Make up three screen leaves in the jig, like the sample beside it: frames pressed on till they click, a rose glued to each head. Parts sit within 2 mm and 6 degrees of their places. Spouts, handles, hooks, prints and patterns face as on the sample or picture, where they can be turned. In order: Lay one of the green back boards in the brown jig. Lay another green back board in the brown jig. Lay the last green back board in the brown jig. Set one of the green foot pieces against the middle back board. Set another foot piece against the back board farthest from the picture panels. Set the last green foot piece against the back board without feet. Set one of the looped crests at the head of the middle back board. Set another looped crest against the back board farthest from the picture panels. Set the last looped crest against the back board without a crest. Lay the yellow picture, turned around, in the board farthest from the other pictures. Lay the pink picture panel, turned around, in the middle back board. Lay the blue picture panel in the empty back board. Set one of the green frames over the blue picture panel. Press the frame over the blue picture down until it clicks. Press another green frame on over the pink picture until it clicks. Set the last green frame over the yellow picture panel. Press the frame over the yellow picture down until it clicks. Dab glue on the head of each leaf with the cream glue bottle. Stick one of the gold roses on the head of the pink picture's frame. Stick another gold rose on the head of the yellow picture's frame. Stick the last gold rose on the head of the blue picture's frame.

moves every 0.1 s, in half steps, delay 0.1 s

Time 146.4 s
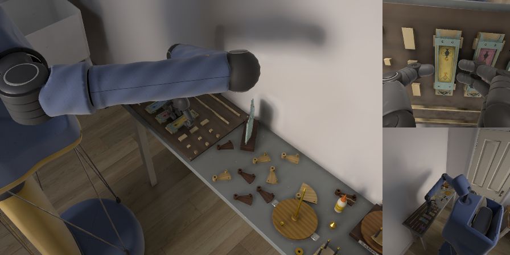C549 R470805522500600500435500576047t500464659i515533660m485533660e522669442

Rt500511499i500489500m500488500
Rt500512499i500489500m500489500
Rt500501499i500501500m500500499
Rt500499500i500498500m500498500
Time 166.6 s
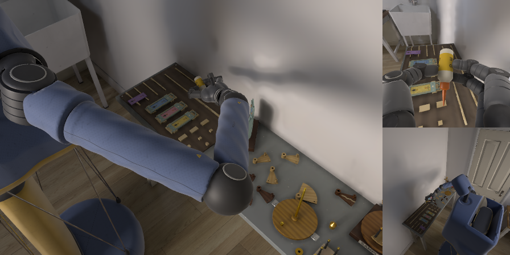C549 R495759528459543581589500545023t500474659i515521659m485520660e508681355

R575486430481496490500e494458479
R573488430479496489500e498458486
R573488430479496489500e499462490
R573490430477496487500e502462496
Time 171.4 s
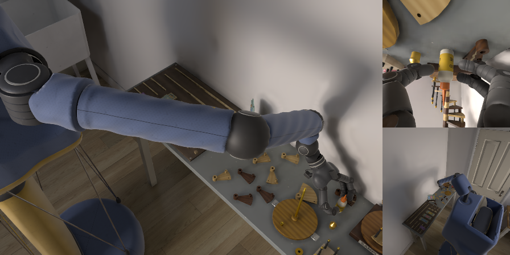C549 R620803409550570449572500570047t500465659i515533660m485533660e521672387

R488482513
R475466523
R466450534
R455444541500498500500t500503500i500496500m500496500
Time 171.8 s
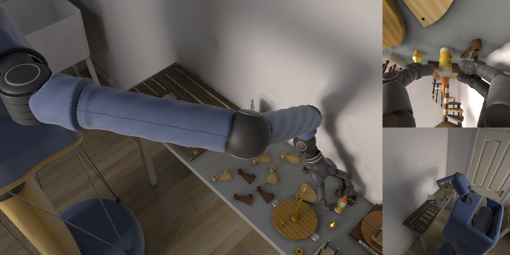C549 R617798412550570449571500570046t500465658i515533660m485534660e521670387

R440450547502488502500t500510500i500488500m500488500e496472481
R428462548503476506500t500510500i500488500m500488500e491468455
R418476543505464509500t500512500i500488500m500488500e482470427
R417486538507456511500t500508500i500495500m500495500e473478408
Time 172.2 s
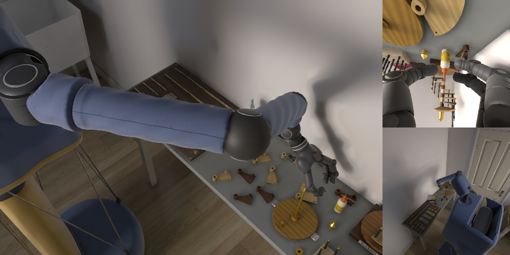C549 R604789422554572457562500579028t500474658i515523660m485524660e520663380

R415494536506452515500t500503500i500499500m500499500e464496397
R417496536506450515500t500496499i500498499m500498499e455512390
R419496537504450515500t500499500i500498500m500498500
R421496535504450515500t500499500i500499500m500499500
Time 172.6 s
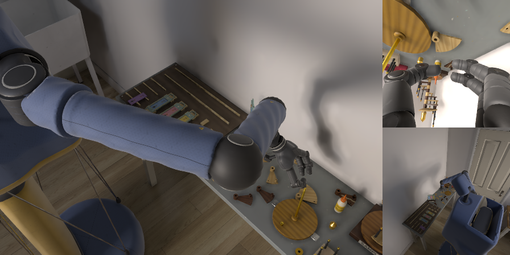C549 R589788430559578478535501594020t500478658i515520660m485520660e512661359

R423496537504450515500t500504499i500498499m500498499
R421500535502450516500t500501500i500499500m500499500
R423500535500448516500t500503499i500498499m500498499e464500443
R424500533500448516500t500502501i500500501m500499501e470494450
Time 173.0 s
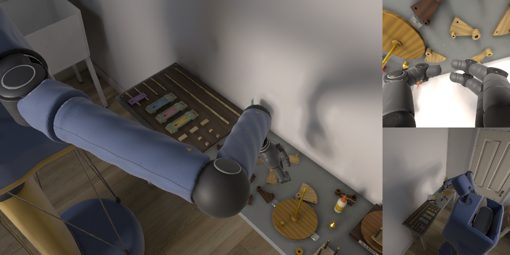C549 R570788439553585502494501600017t500479658i515518659m485518660e504661344

R423498535498450516500t500502500i500499500m500499500
R425500535498450516500t500501501i500500501m500500501
R425502535496450514500
R425502535494450513500
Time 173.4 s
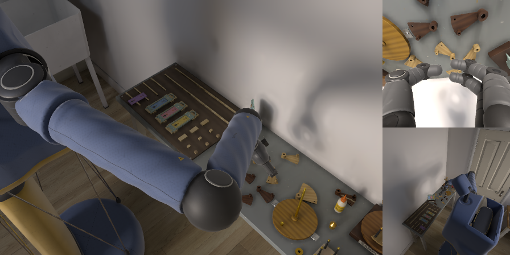C549 R554788447540590518458501591014t500481658i515517660m485517660e499660336

R425500535492450513500
R427502538492450513500e511492513
R427502538490450513500
R427502538489450511500
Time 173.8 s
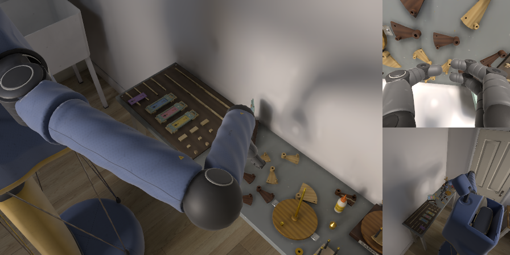C549 R538789455525594525428501569015t500481659i515517660m485517660e500659337

R427502536489450509500
R427504536487450509500
R425504537487452509500e535488561
R427504538487452507500e535500561
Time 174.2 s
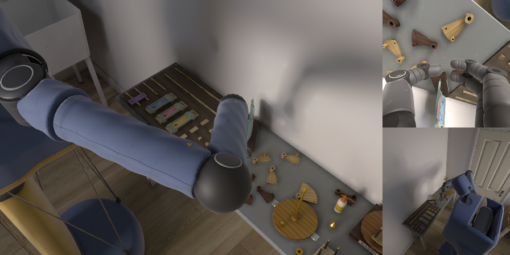C549 R522790462510597522407501538015t500481659i515517660m485517660e505658345

R429504538485452504500e531514560
R425508535486452502500
R425510537486450502500
R427510538486450500500
